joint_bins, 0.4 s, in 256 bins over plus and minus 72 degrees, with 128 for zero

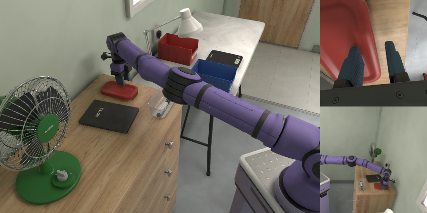R joints 48 82 -67 33 -115 -87 147, 627 -833 990, -4 4 -100, -71 -71 0, 34. Camera 839 244 1756, -26 -71 -65, -94 34 0

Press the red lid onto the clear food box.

129 130 128 125 128 128 130 93
